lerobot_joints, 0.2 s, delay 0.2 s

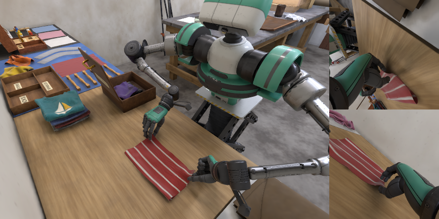R joints 82 54 -114 140 -11 -77 100, 418 -82 30, 44 7 -90, 88 16 44, 20, tips 15 29 124, 23 64 125, 6 64 125, -10 40 66, -22 40 59. L joints 54 70 -59 111 112 -71 -166, 427 176 30, 45 -66 -61, 87 16 47, 9, tips 16 -30 125, 16 -64 125, 7 -44 74, -10 -40 65, -21 -39 59. Torso joints 225. Base. Camera 749 384 641, -51 -59 -63, -75 66 0
{"right_j1.pos": 82.5, "right_j2.pos": 54.1, "right_j3.pos": -113.7, "right_j4.pos": 140.3, "right_j5.pos": -10.6, "right_j6.pos": -77.4, "right_j7.pos": 100.0, "right_grip.pos": 21, "right_thumb_x.pos": 14.7, "right_thumb_y.pos": 29.3, "right_thumb_z.pos": 124.2, "right_index_x.pos": 23.4, "right_index_y.pos": 64.4, "right_index_z.pos": 125.1, "right_middle_x.pos": 6.4, "right_middle_y.pos": 64.3, "right_middle_z.pos": 125.3, "right_ring_x.pos": -10.0, "right_ring_y.pos": 40.3, "right_ring_z.pos": 65.8, "right_little_x.pos": -21.6, "right_little_y.pos": 39.7, "right_little_z.pos": 58.9, "left_j1.pos": 54.4, "left_j2.pos": 69.9, "left_j3.pos": -59.2, "left_j4.pos": 110.8, "left_j5.pos": 111.8, "left_j6.pos": -71.2, "left_j7.pos": -166.2, "left_grip.pos": 9, "left_thumb_x.pos": 15.6, "left_thumb_y.pos": -30.0, "left_thumb_z.pos": 124.8, "left_index_x.pos": 15.6, "left_index_y.pos": -63.7, "left_index_z.pos": 125.5, "left_middle_x.pos": 6.5, "left_middle_y.pos": -43.6, "left_middle_z.pos": 74.3, "left_ring_x.pos": -9.6, "left_ring_y.pos": -40.4, "left_ring_z.pos": 65.1, "left_little_x.pos": -21.4, "left_little_y.pos": -38.7, "left_little_z.pos": 59.2, "t1.pos": 225.3, "forward.pos": 0.0, "left.pos": 0.0, "turn_left.pos": 0.0}

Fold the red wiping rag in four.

{"right_j1.pos": 85.8, "right_j2.pos": 56.3, "right_j3.pos": -110.5, "right_j4.pos": 143.7, "right_j5.pos": 3.8, "right_j6.pos": -75.9, "right_j7.pos": 96.4, "right_grip.pos": 26, "right_thumb_x.pos": 14.6, "right_thumb_y.pos": 27.0, "right_thumb_z.pos": 124.2, "right_index_x.pos": 23.4, "right_index_y.pos": 67.3, "right_index_z.pos": 125.1, "right_middle_x.pos": 6.4, "right_middle_y.pos": 66.7, "right_middle_z.pos": 125.4, "right_ring_x.pos": -10.0, "right_ring_y.pos": 40.5, "right_ring_z.pos": 65.6, "right_little_x.pos": -21.1, "right_little_y.pos": 39.2, "right_little_z.pos": 59.6, "left_j1.pos": 52.4, "left_j2.pos": 77.8, "left_j3.pos": -57.5, "left_j4.pos": 114.8, "left_j5.pos": 117.0, "left_j6.pos": -68.2, "left_j7.pos": -159.6, "left_grip.pos": 13, "left_thumb_x.pos": 14.7, "left_thumb_y.pos": -27.5, "left_thumb_z.pos": 124.8, "left_index_x.pos": 15.0, "left_index_y.pos": -66.3, "left_index_z.pos": 125.5, "left_middle_x.pos": 6.5, "left_middle_y.pos": -43.5, "left_middle_z.pos": 74.4, "left_ring_x.pos": -9.7, "left_ring_y.pos": -40.5, "left_ring_z.pos": 65.9, "left_little_x.pos": -21.1, "left_little_y.pos": -38.7, "left_little_z.pos": 59.3, "t1.pos": 225.6, "forward.pos": -0.1, "left.pos": -0.1, "turn_left.pos": 0.0}
